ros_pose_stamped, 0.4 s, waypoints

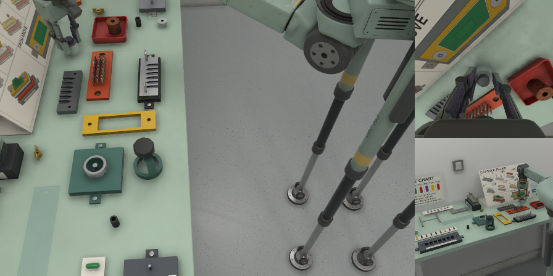R 892 -88 42, 0 0 -100, -54 -84 0, 34. Base. Camera 469 709 759, 4 -58 -82, -100 -7 0
pose: {position: {x: 0.8923, y: -0.0885, z: 0.0418}, orientation: {x: 0.960, y: -0.279, z: -0.001, w: 0.002}}
gripper: {position: 0.0344}
base: {forward: 0.0000, left: 0.0000, turn_left: 0.000}

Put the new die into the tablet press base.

pose: {position: {x: 0.8833, y: -0.0665, z: 0.0937}, orientation: {x: 0.968, y: -0.251, z: 0.000, w: 0.001}}
gripper: {position: 0.0000}
base: {forward: 0.0001, left: 0.0001, turn_left: 0.000}
